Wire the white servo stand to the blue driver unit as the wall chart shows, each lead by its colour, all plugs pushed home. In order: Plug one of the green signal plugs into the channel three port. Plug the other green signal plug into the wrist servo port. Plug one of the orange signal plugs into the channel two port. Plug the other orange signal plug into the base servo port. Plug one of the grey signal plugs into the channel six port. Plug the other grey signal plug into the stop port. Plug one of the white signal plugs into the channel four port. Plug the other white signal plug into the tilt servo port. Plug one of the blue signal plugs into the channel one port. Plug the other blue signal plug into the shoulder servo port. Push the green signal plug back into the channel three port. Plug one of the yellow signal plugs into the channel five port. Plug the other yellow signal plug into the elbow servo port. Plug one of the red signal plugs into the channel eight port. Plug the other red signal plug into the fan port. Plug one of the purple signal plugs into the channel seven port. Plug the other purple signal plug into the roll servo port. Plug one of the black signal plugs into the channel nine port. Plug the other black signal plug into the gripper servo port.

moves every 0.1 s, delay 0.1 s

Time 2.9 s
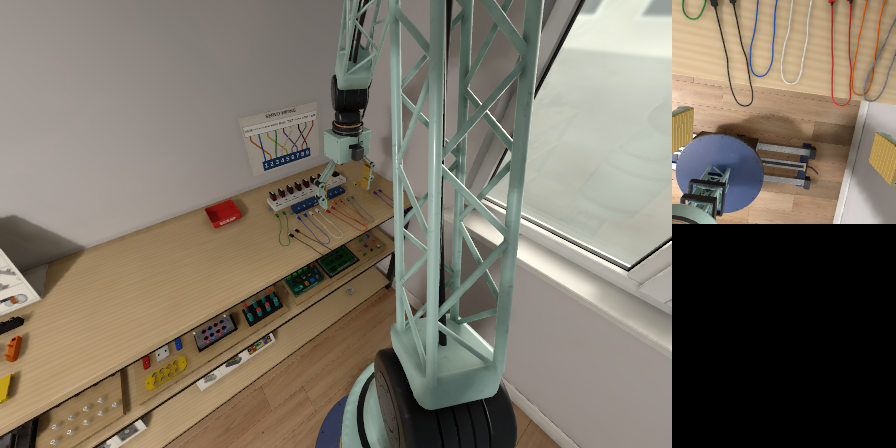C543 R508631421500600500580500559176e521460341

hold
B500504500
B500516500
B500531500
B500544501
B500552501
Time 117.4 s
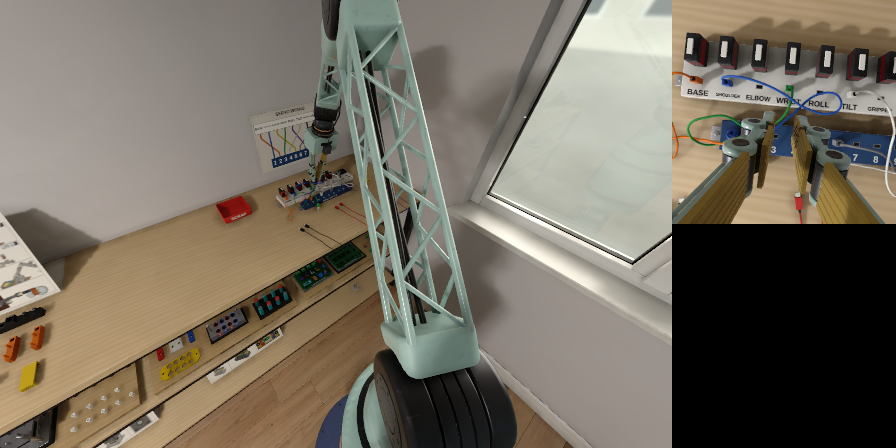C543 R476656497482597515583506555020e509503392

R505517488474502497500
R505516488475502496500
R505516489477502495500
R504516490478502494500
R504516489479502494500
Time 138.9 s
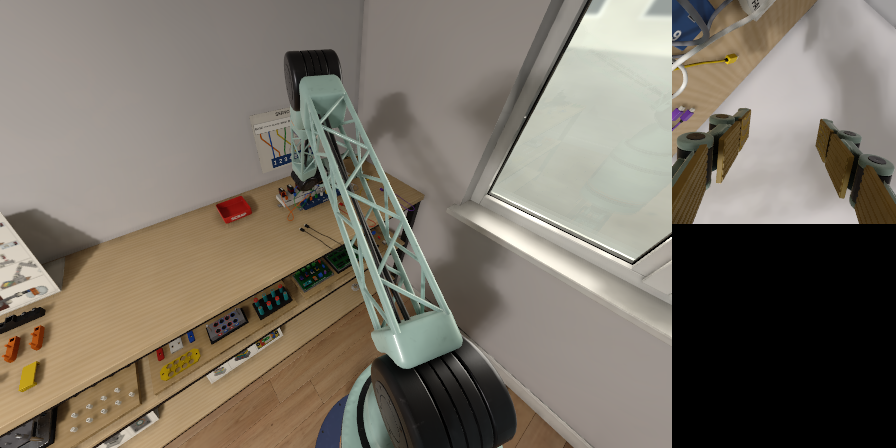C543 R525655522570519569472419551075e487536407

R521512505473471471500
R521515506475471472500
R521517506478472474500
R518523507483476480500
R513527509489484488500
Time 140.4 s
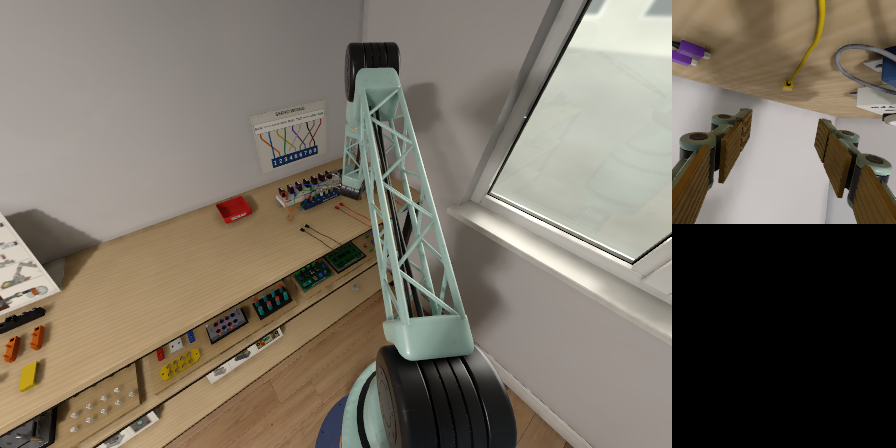C543 R542674530530534589405500532066e520535413

R506517520500503500461
R506518516500503500500
R503517510500502500500
R501512505
R501508502
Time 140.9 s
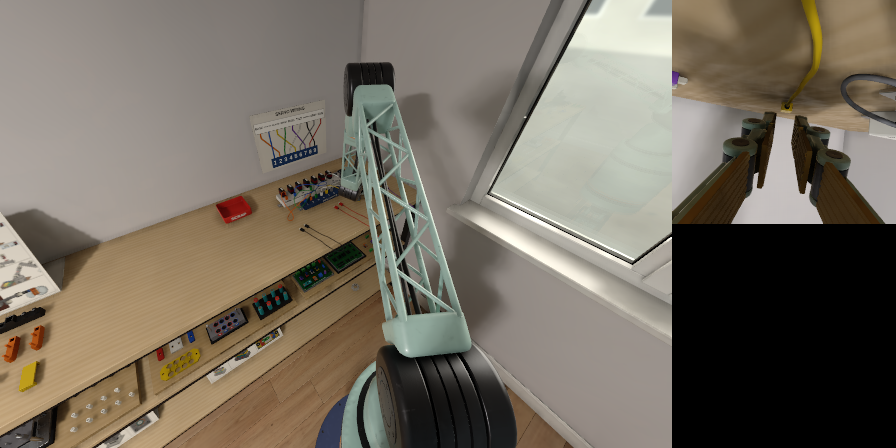C543 R544683538534534588407500536020e519545418

R501503500
hold
hold
R500500499500500500480
hold
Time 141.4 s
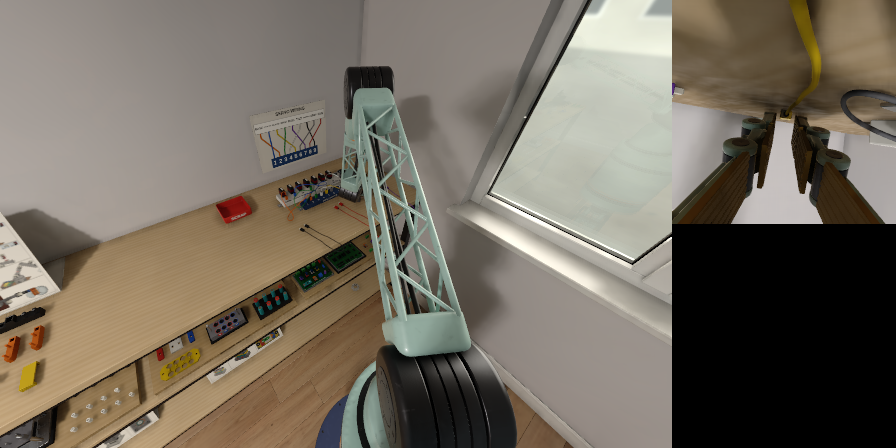C543 R544684539534534588407500536020e520547418

hold
hold
hold
hold
R500493500
R499483500500501500500
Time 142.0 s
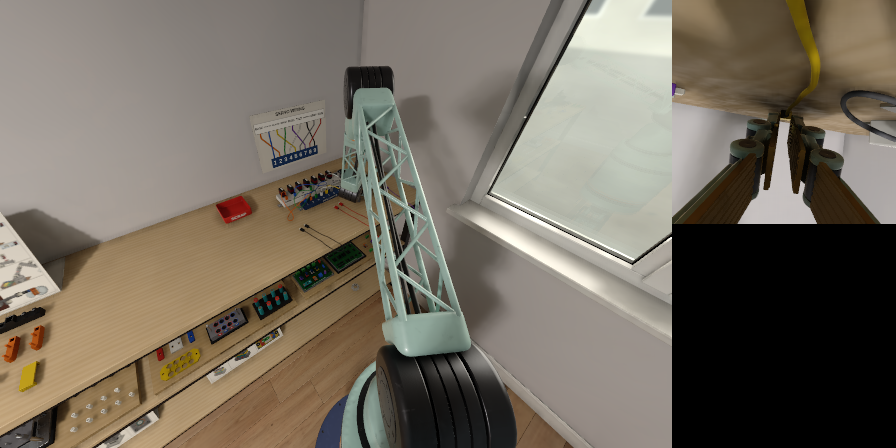C543 R544684538534534588407500536011e520547418

R497468499498504501500
R493458497497508503500
R487462493496513505500
R481474491495516507500
R479483491495518508500
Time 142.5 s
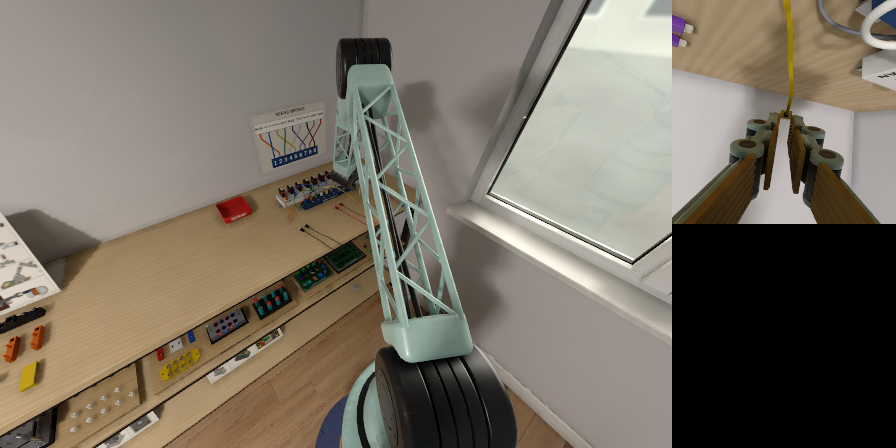C543 R541667537542539582412496547011e515532412

R477486489494519509500
R475489488494519510500
R474490488495518510500
R474492488495518511500
R474494487495518513500
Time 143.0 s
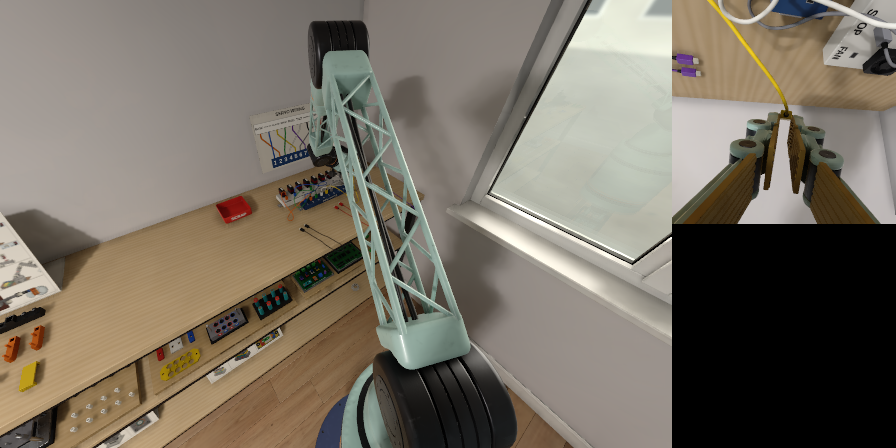C543 R528661530557554562433487573011e500525405

R472494487496518514500
R470495486497519516500
R468496485497520519500
R466497484497521521500
R462497482498523524500
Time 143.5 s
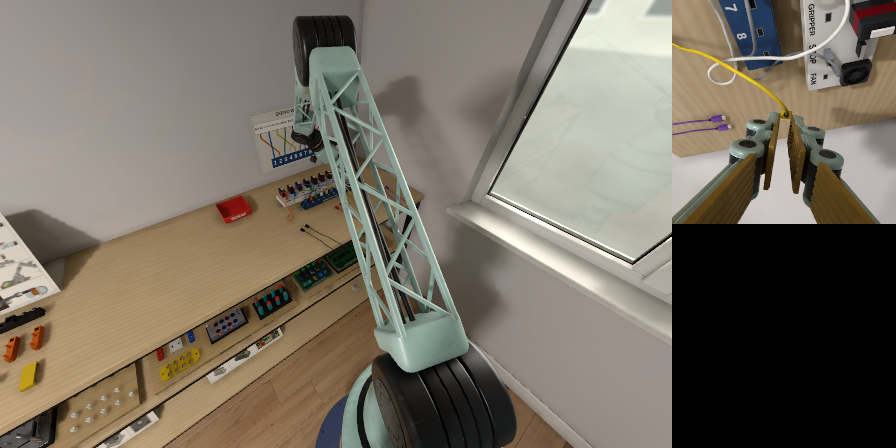C543 R513658523556573539468476592011e493523402

R458499481498525527500
R453501478500527531500
R447503475501530536500
R444505474503531538500
R443506474504531539500
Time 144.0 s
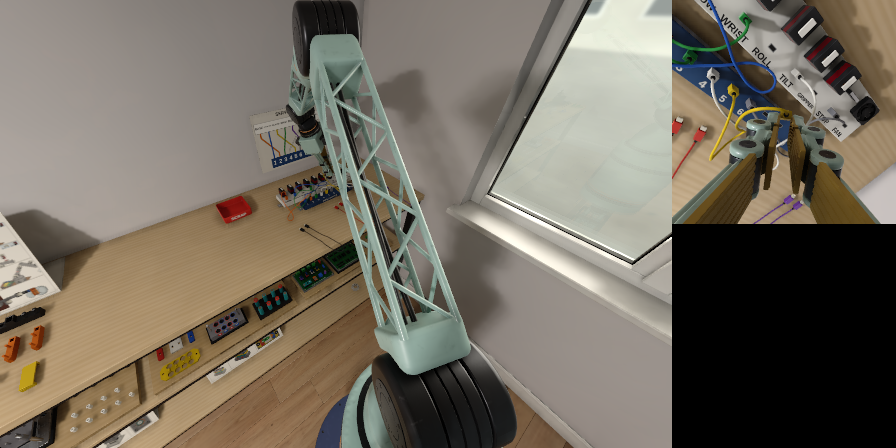C543 R488658511526594521530471591011e494517398

R446510475504529536500
R454513479503524531500
R461515482502520527500
R474521487501515520500
R486526493501508512500
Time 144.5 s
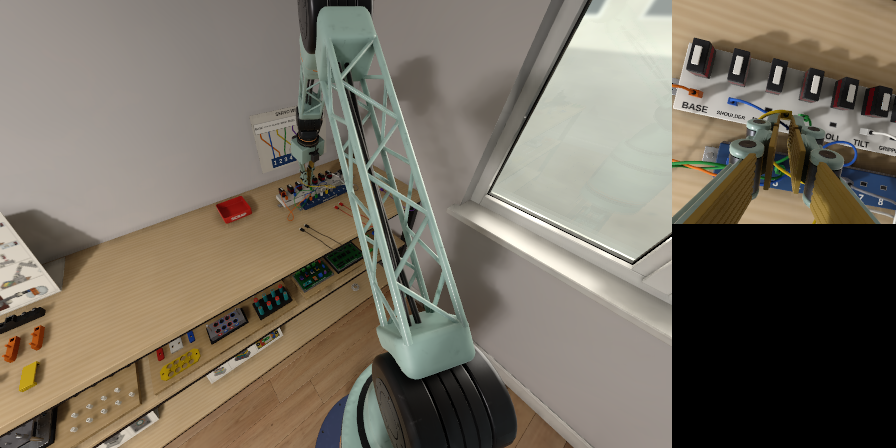C543 R464664501489596526575491565011e498507392

R494525497500503506500
R498518499499501503500
R500508499
hold
hold
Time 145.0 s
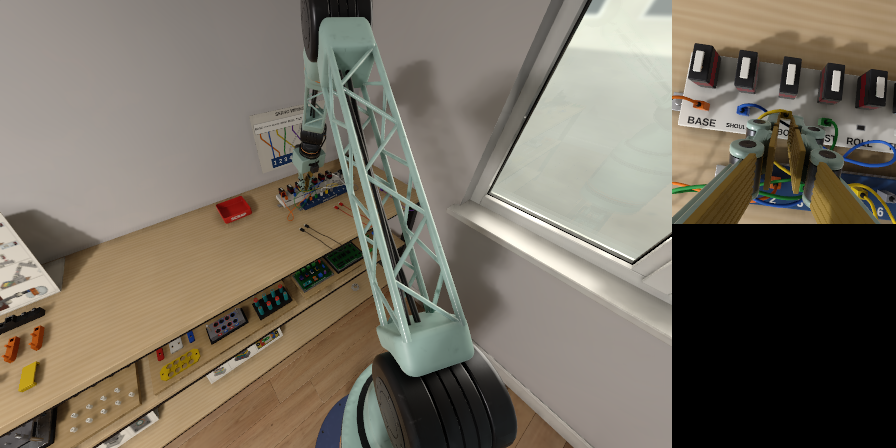C543 R460674499480594528581500559011e499511395

hold
hold
hold
R500503501
R500505501
R500505500
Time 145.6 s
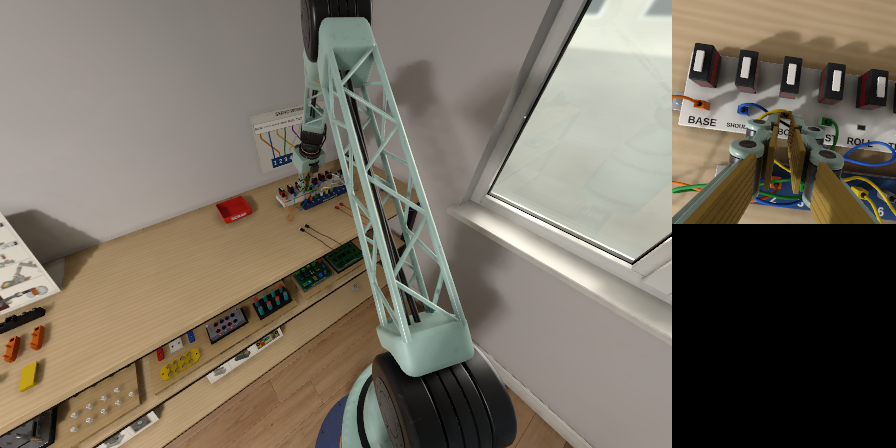C543 R460674499480594528581499559011e498511395

R500503500
R500503500
R500504500
R499506500
R499507500
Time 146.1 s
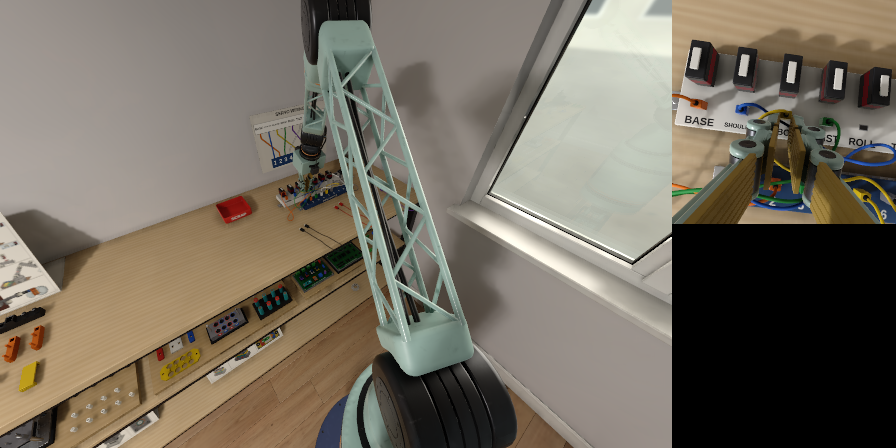C543 R460676499480594528581499559011e498512396

R500510500
R500511500
R500510500
hold
hold
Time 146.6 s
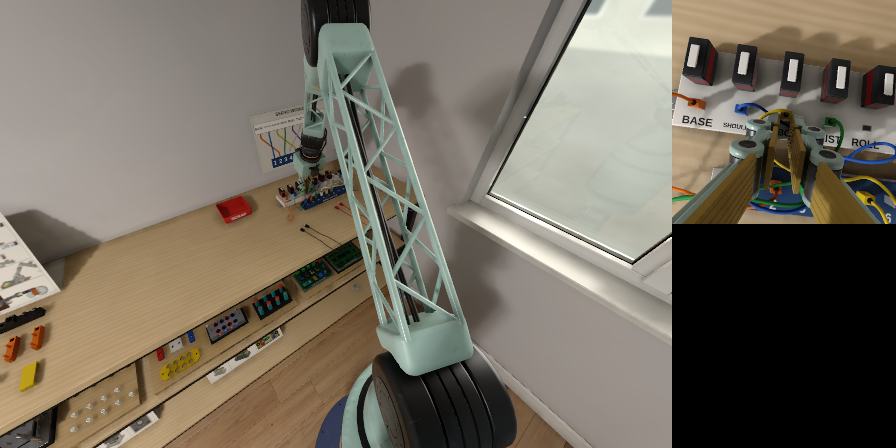C543 R460678499480594529581499559011e498513397

R500504500
R500502500499500499510
R500501500500500500509
hold
hold
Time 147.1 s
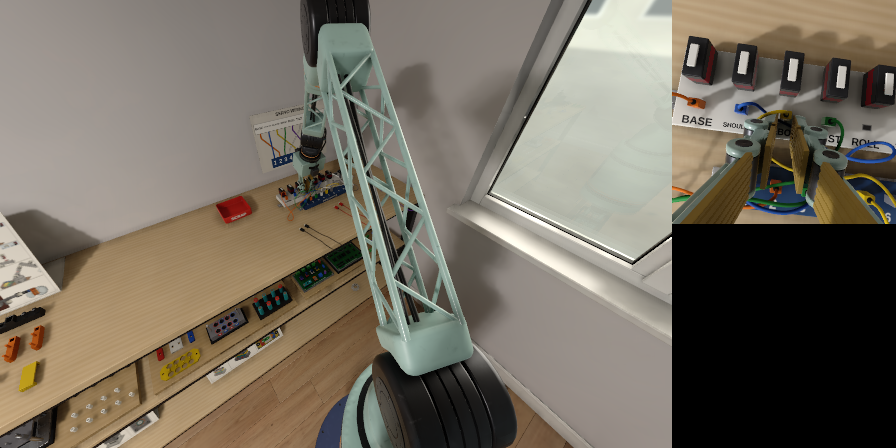C543 R460678499480594528581499559021e498513397

R500499500
R501493498
R503484495
R507468490499501501500
R512456487496505502500
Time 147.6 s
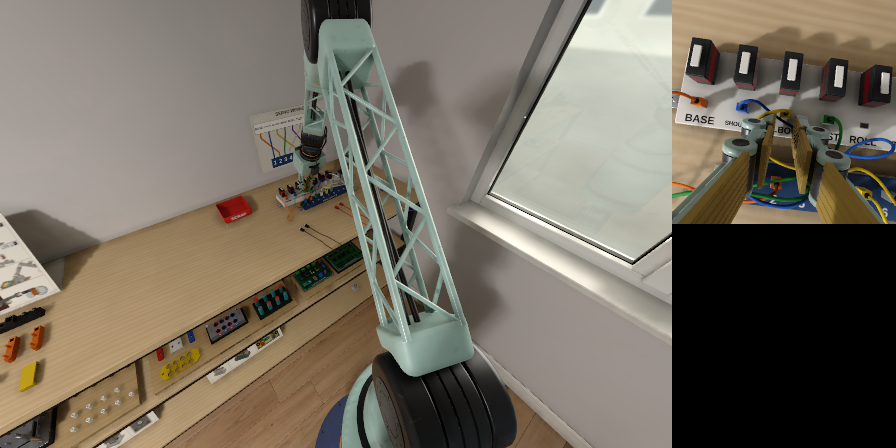C543 R461675498480594528581499559020e499510395

R520453483488515507500
R525462483479525512500
R530476486473532516500
R530488489471536519500
R529497491471538521500
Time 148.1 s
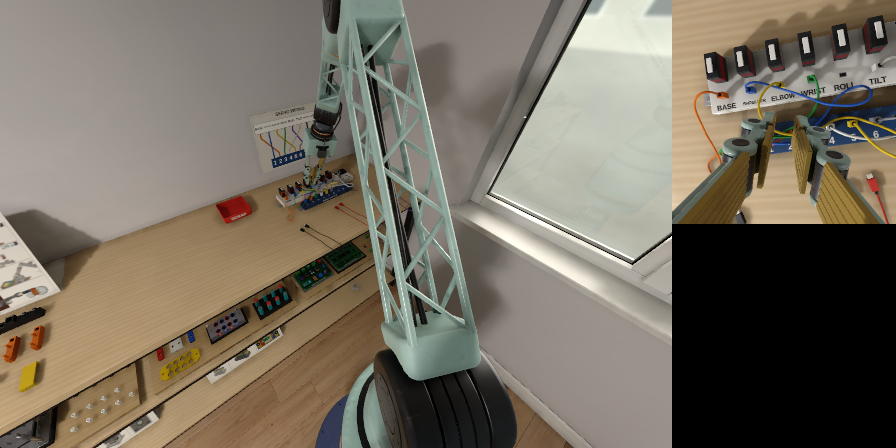C543 R472654490473595514594523526020e511499389

R529499491471538522500
R529499492472538523500
R529500492474538523500
R529502492475539524500
R529503492476539525500
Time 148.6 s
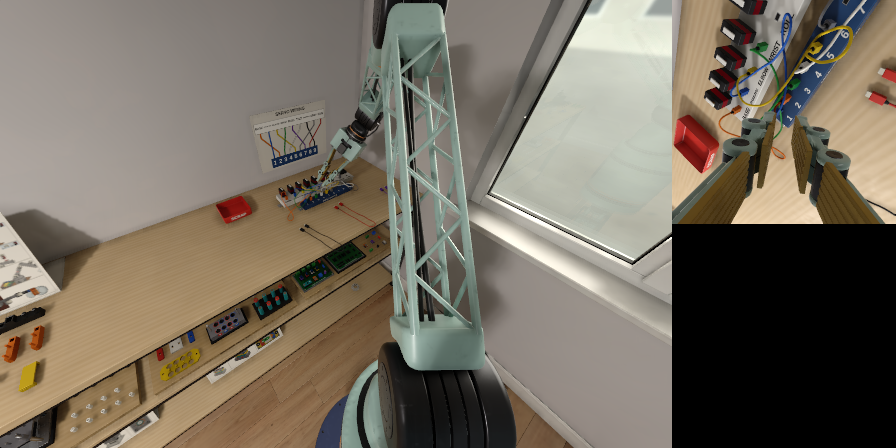C543 R487653485442582500568548444020e535506396

R530505493478539526500
R530508492480540526500
R530512493482539525500
R528516493484536524500
R526521494487534522500
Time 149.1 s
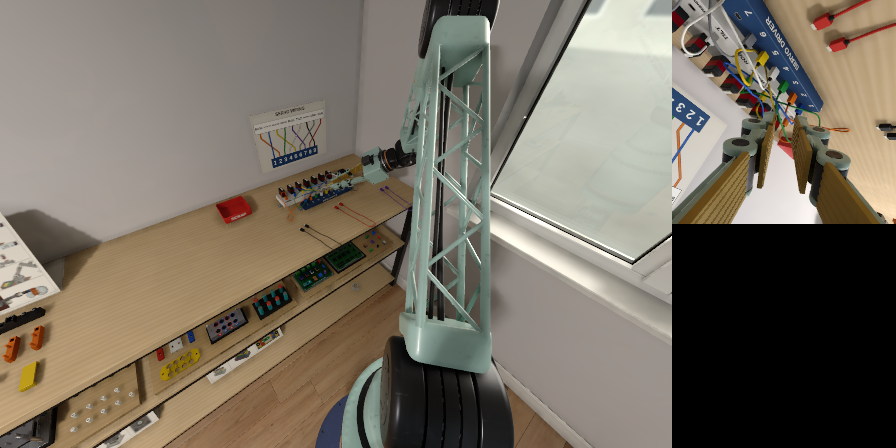C543 R500656481420556523497534406020e558511397

R525526494489533521500
R520531497492528517500
R511535501495518511500
R501531504498509505500
R496522504
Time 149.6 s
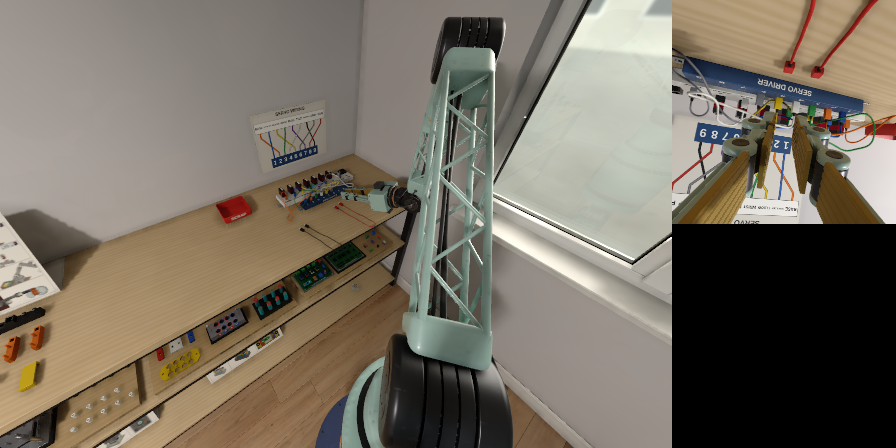C543 R513670479428535560436502423020e568525405

R496512502
hold
hold
hold
hold
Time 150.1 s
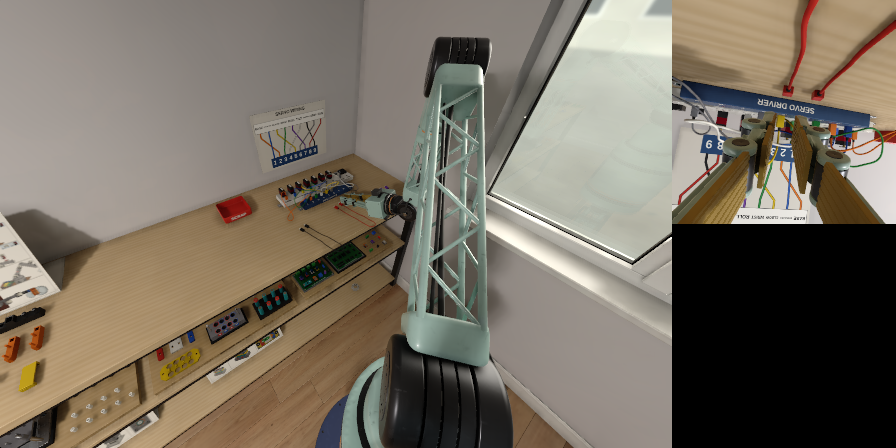C543 R512677480429534562434500425020e567532408

R497504503499501500500
R494509506
R493515507500501500500
R495516505
R497513502
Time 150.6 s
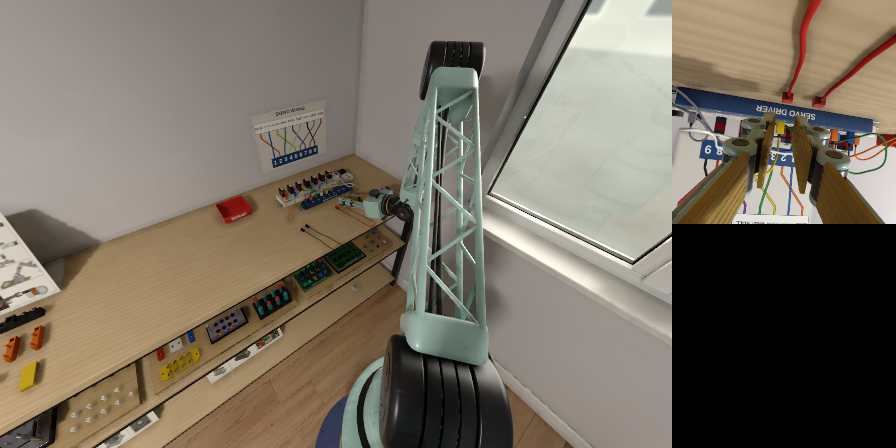C543 R510680482430534562434500425020e565535410

R499508500
hold
hold
hold
R500500500500500500480
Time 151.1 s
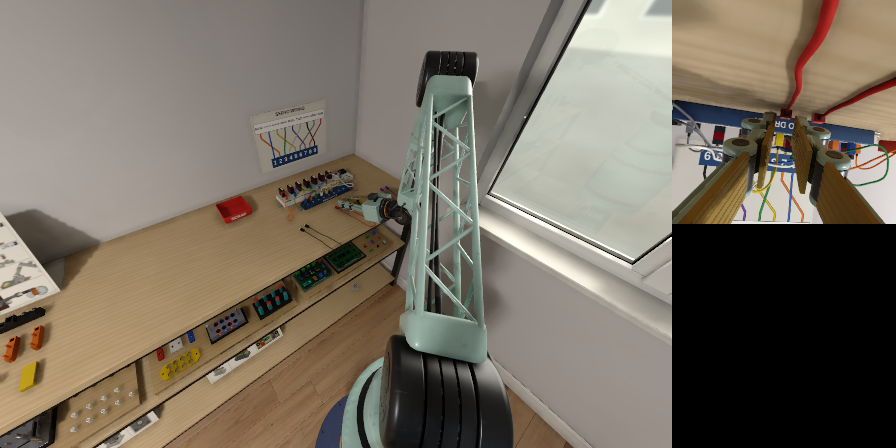C543 R510684482430534563433500426020e565539412

hold
hold
hold
hold
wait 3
R500493500
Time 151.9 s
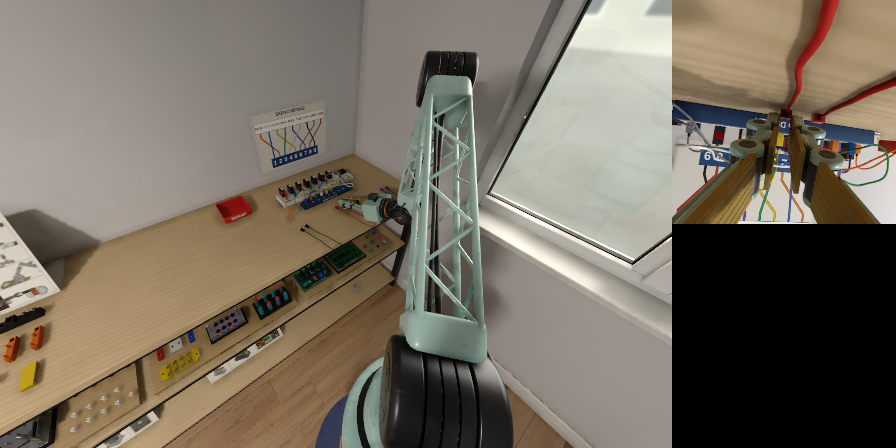C543 R510684482430534563433500426011e565539412

R500484500
R500469501501497497500
R499458503503492494500
R498458507507481488500
R499465512512472483500
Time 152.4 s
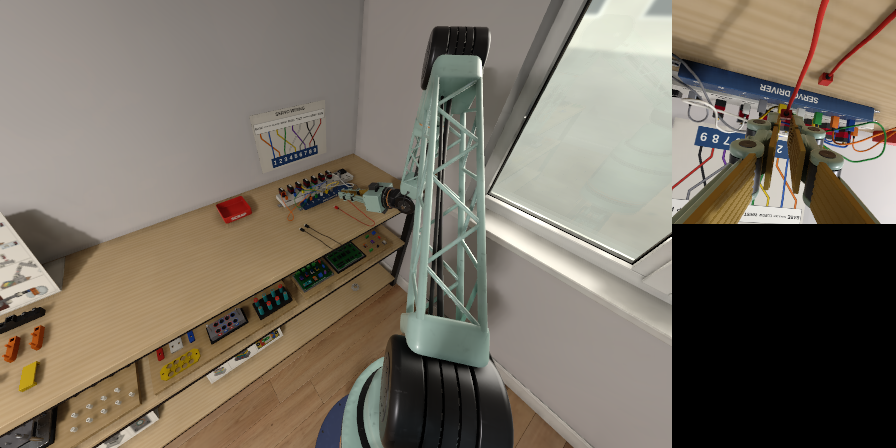C543 R509670483428536559439507421011e564527407

R501475516515467480500
R502481516518466478500
R501487517520466477500
R500490517522465476500
R500493517523465476500
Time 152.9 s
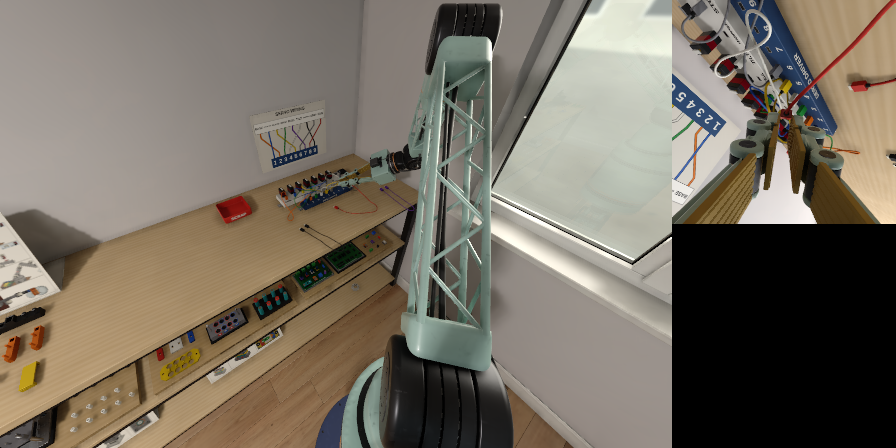C543 R509659491419554524506547412011e563519402

R500496517524466476500
R500499517525467476500
R499501516525467476500
R499502516525466476500
R499504516526466476500
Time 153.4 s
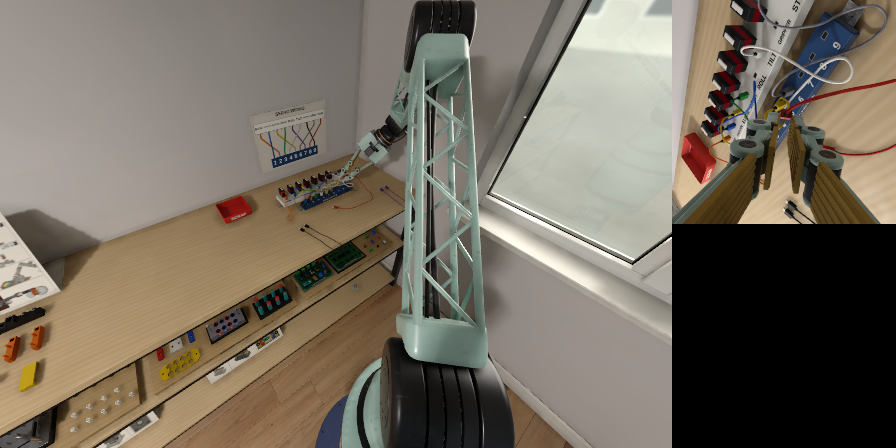C543 R510657499437577507568560457011e551517403

R499506517526466476500
R499509516526467476500
R499512516525468476500
R499516515524469476500
R499522512519476480500
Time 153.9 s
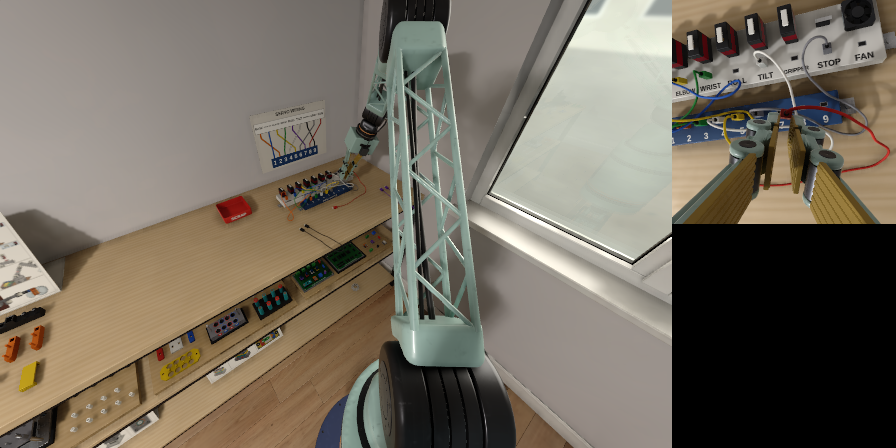C543 R511662509469593518589522540011e537512401

R499528506512486487500
R499528501507493494500
R499521499
R500511498
hold
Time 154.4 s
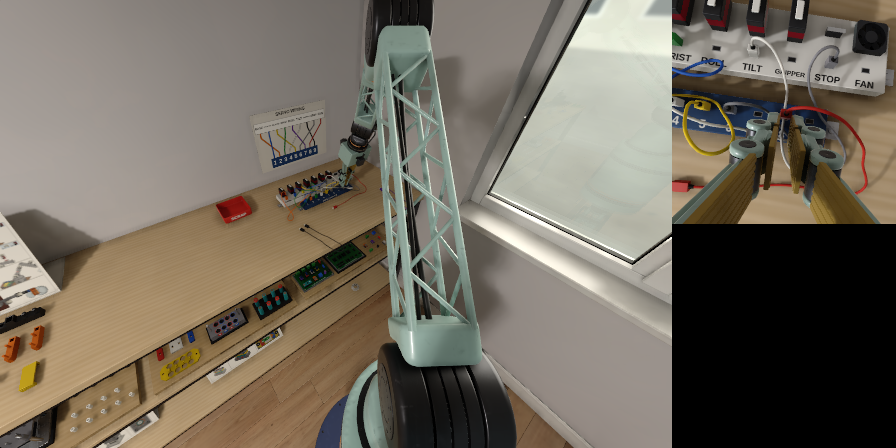C543 R510673512480594528580500559011e530514402

hold
hold
R500501500
hold
hold
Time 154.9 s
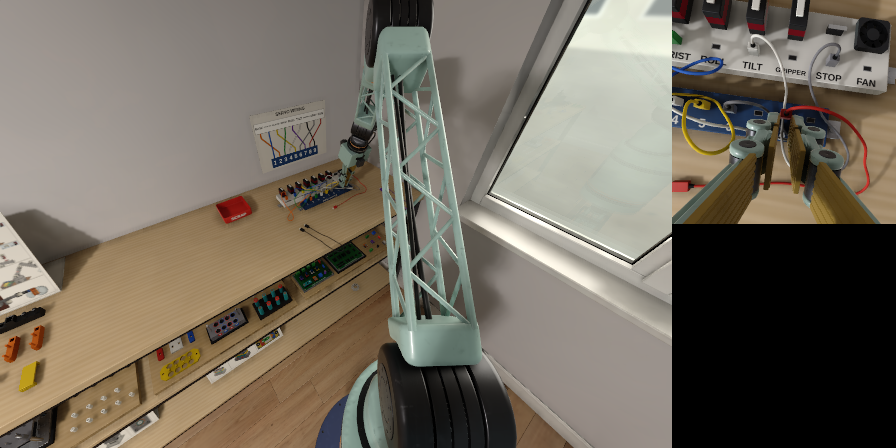C543 R510674512480594527581500559011e530515402

hold
hold
hold
R500502500
R500505500
R500505500
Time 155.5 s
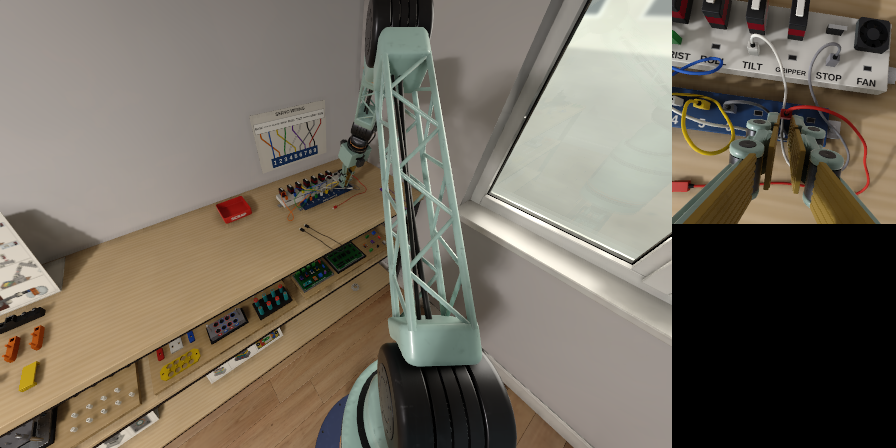C543 R510674512480594527581500559011e530515402

R500504500
R500504499
R500505499
R499506499
R499508499
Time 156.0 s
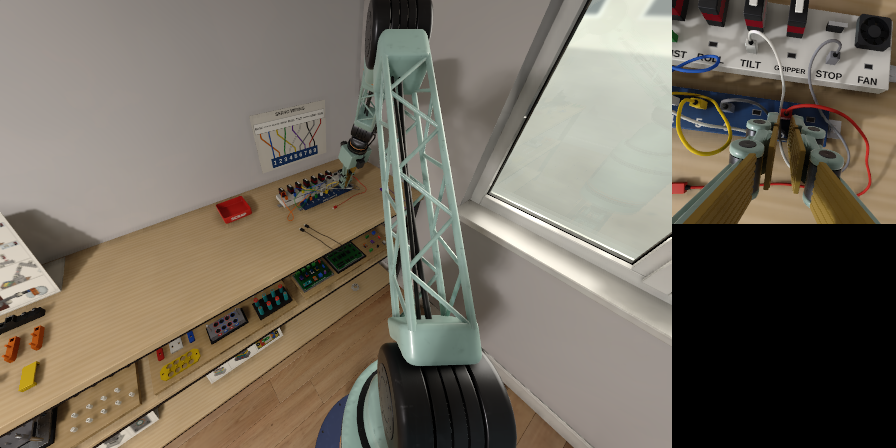C543 R510676512479594528581500559011e530516403

R500510499
R500512500
hold
hold
hold
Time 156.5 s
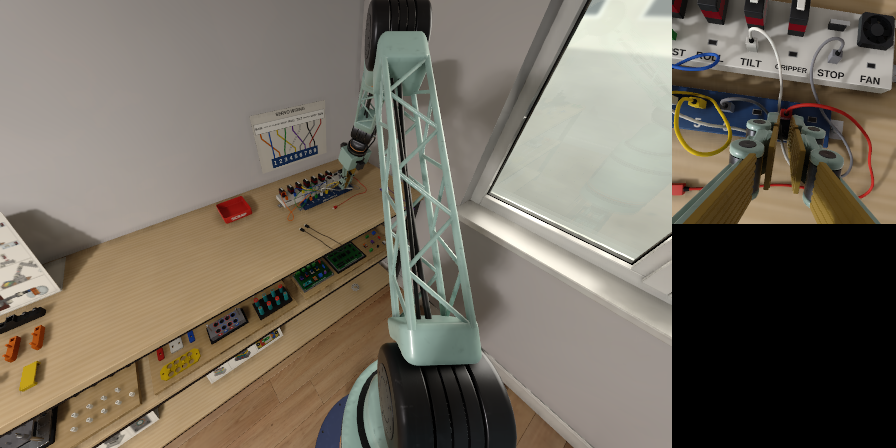C543 R510677512479594528581500559011e530516404

R500505499
R500501499
R500499499499500500500
R500497499
R500496499
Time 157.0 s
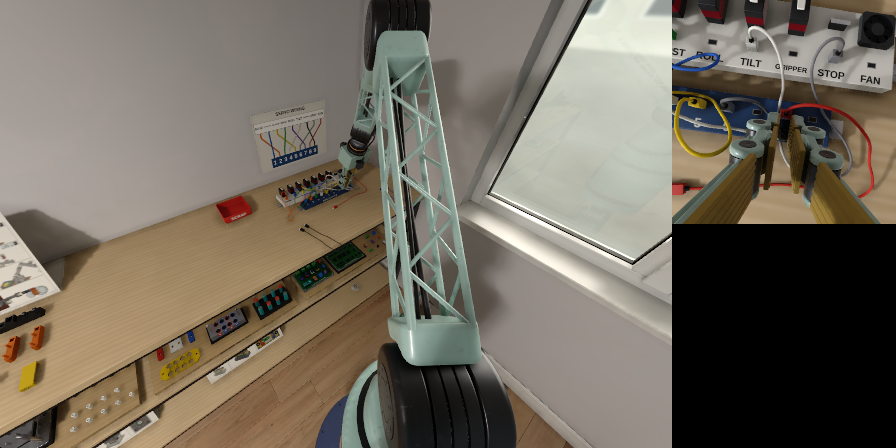C543 R510677512480594528581500559011e529516403

R500495499
R500496500
R500499500
hold
hold
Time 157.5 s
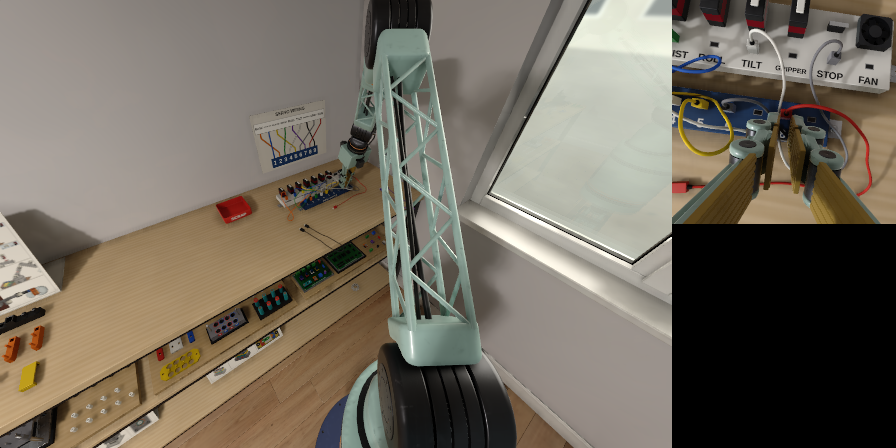C543 R510676512480594527581500559011e530515403

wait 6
R500501500
R500502500
R500503500
R500503500
R500505500
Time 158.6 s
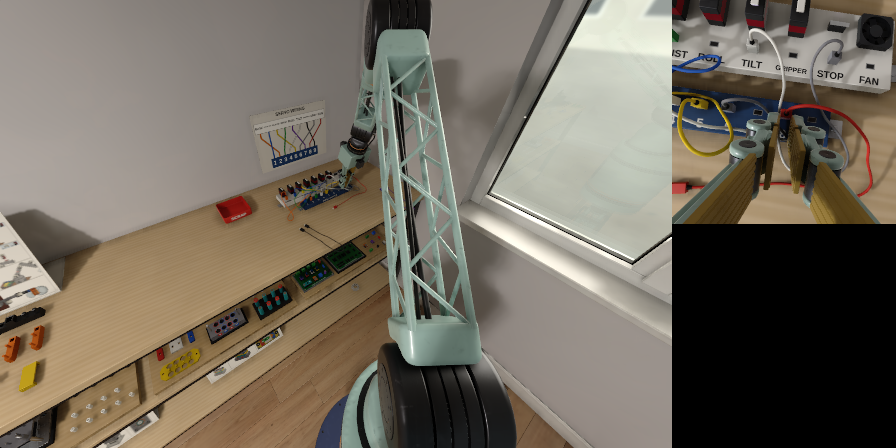C543 R510676512480594527581500559011e530516403

R500507500
R500509500
R500511500
hold
hold
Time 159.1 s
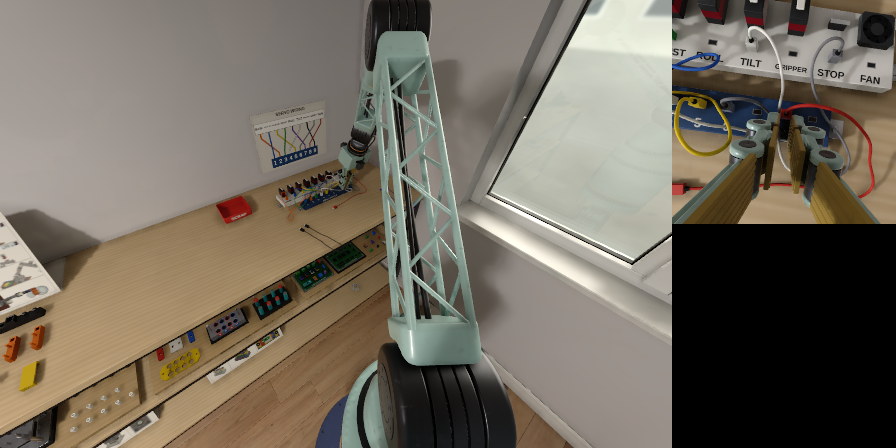C543 R510677512479594528581500559011e530516404

hold
R500510500
R500511500
hold
hold
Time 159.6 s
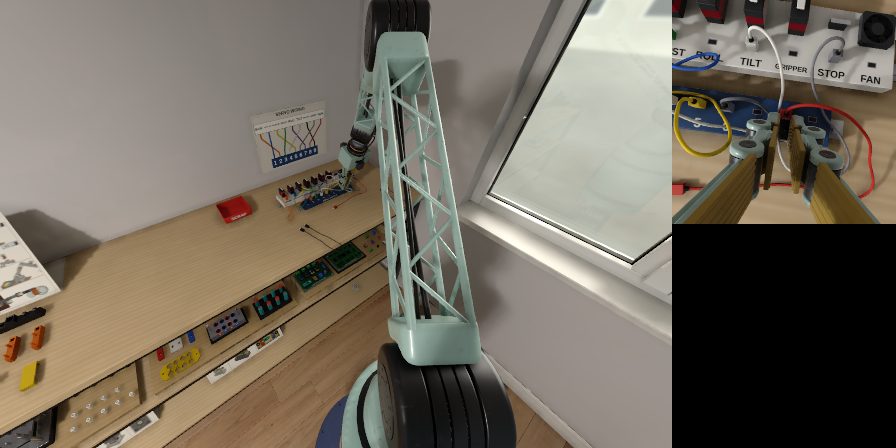C543 R510677512480594528581500559011e530517404

hold
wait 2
R500506500
R500502500
R500501500
R500501500500500500510
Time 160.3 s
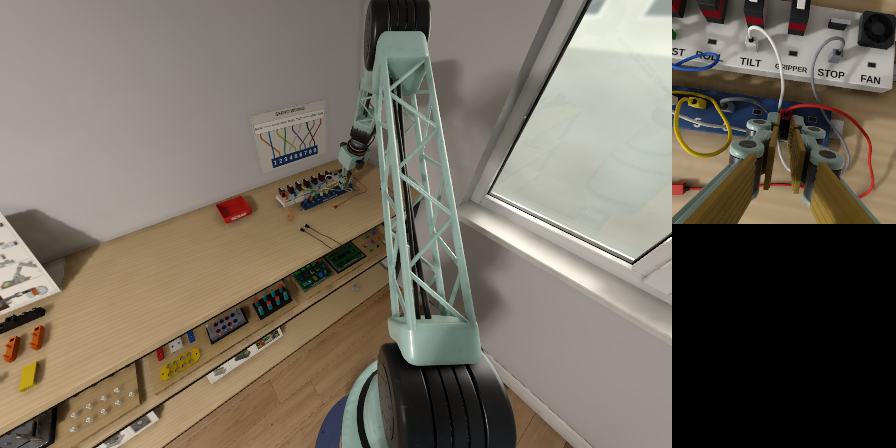C543 R510677512480594527581500559011e529516404

R500501500500500500509
hold
hold
hold
R500500500
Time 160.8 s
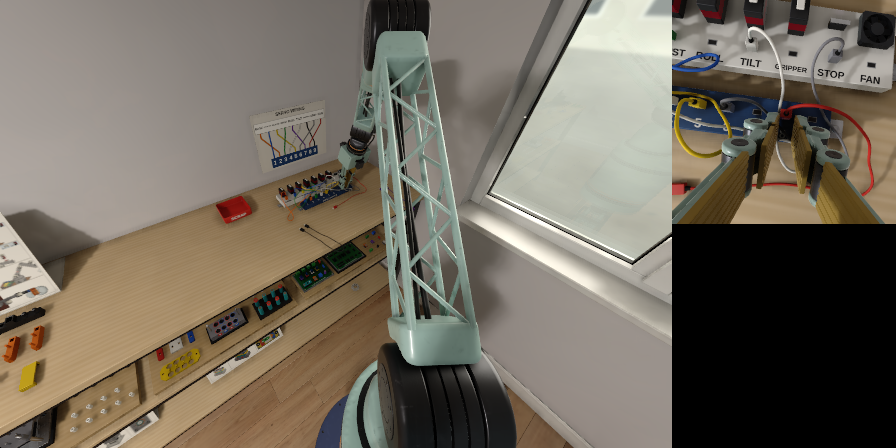C543 R510677512480594527581500559019e529516404

R500499500
hold
R500500500500500500490
R500500500500500500490
R500500500500500500490
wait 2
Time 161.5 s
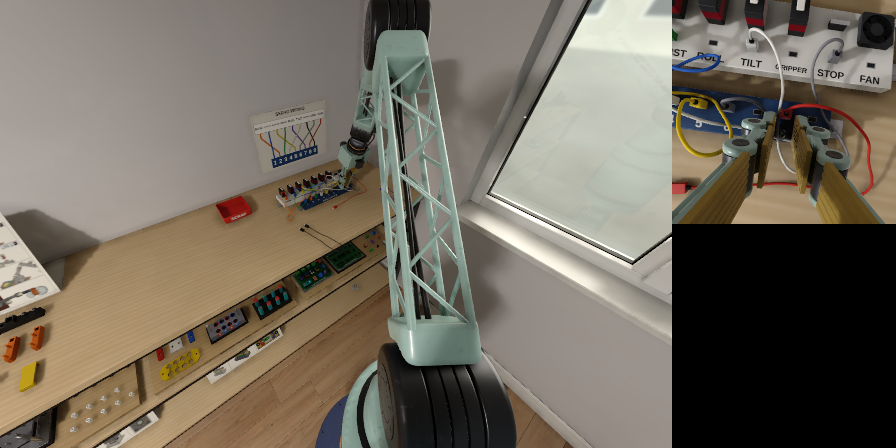C543 R510676512480594527581500559020e529516403

R500500500500500500491
R500500500500500500494
R500500500500500500494
R500500500500500500494
R500502500
R500504500
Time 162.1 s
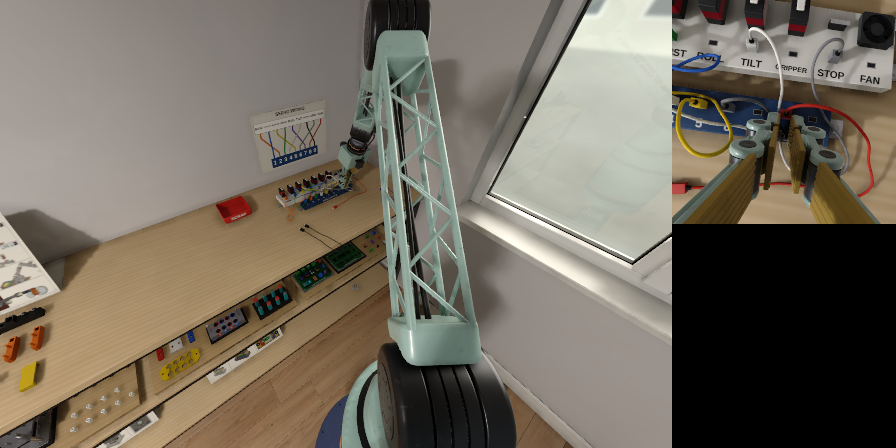C543 R510677512480594527581500559011e529516403

R500507500
R500508500500500500500
R500507500
hold
hold
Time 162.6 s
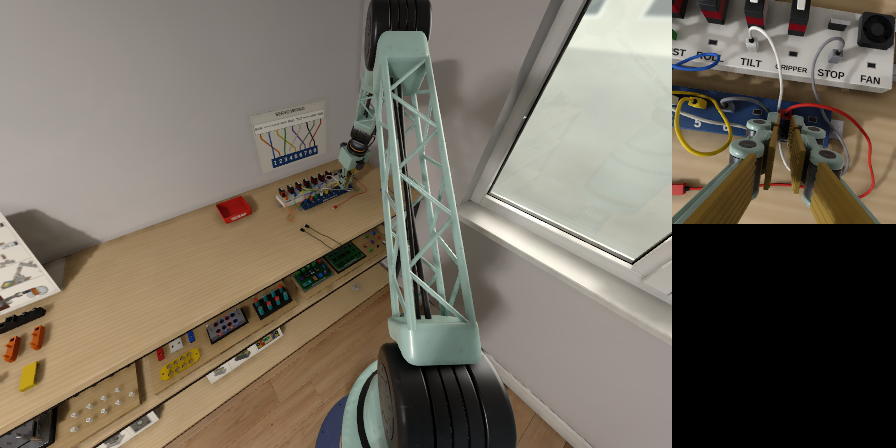C543 R510677512480594528581500559011e530516404

hold
hold
R500504500
R500501500499500499510
R500501500500500500509
